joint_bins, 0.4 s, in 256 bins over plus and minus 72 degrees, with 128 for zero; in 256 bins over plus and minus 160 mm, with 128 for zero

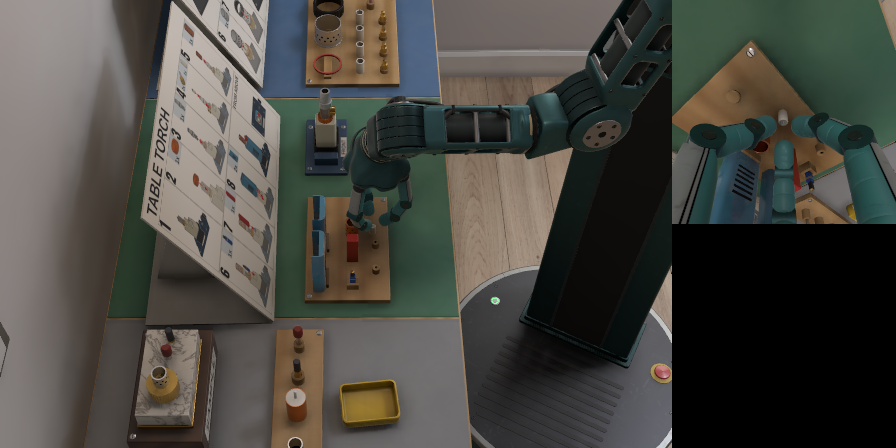R joints 51 10 90 -33 -89 -103, 286 -327 53, 12 3 -99, 64 76 10, 17, tips 0 -17 152, 15 8 152, -14 8 153. Torso joints 822. Base. Camera 1082 65 1209, -52 -30 -80, -48 88 -1

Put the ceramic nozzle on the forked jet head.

128 128 126 128 130 129 29 128 128 128 128 128 128 128 128 128 128 128 128 128
